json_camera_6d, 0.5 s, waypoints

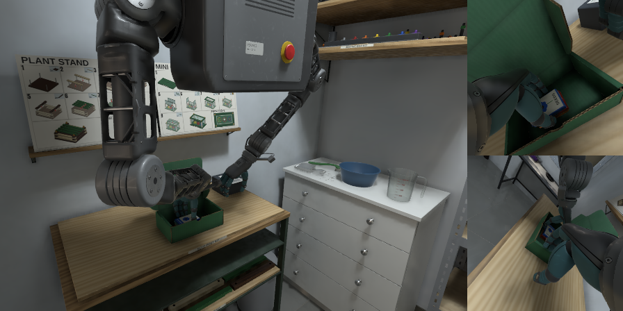R 3 144 1043, -13 90 42, -81 14 -57, 63, tips 15 8 124, 21 86 125, 4 86 125, -12 85 122. L -171 234 984, -2 96 28, 58 24 -78, 58, tips 15 -10 125, 21 -83 125, 4 -83 125, -13 -83 122. Base. Camera 1446, 2 -96 -29
{"right": {"position": [0.003, 0.144, 1.043], "rotation": [0.571, 0.413, -0.709, -0.810, 0.144, -0.568], "gripper": 0.063, "thumb": [0.015, 0.008, 0.124], "index": [0.021, 0.086, 0.125], "middle": [0.004, 0.086, 0.125], "ring": [-0.012, 0.085, 0.122]}, "left": {"position": [-0.171, 0.234, 0.984], "rotation": [0.815, -0.147, 0.561, 0.580, 0.240, -0.779], "gripper": 0.058, "thumb": [0.015, -0.010, 0.125], "index": [0.021, -0.083, 0.125], "middle": [0.004, -0.083, 0.125], "ring": [-0.013, -0.083, 0.122]}, "base": [0.000, 0.000, 0.000]}

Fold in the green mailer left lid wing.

{"right": {"position": [0.003, 0.143, 1.043], "rotation": [0.571, 0.413, -0.709, -0.810, 0.144, -0.569], "gripper": 0.063, "thumb": [0.015, 0.009, 0.124], "index": [0.021, 0.086, 0.125], "middle": [0.004, 0.086, 0.125], "ring": [-0.012, 0.085, 0.122]}, "left": {"position": [-0.178, 0.199, 0.958], "rotation": [0.815, -0.147, 0.561, 0.579, 0.240, -0.779], "gripper": 0.048, "thumb": [0.015, -0.018, 0.124], "index": [0.021, -0.079, 0.125], "middle": [0.004, -0.081, 0.125], "ring": [-0.013, -0.079, 0.122]}, "base": [0.000, 0.000, 0.000]}
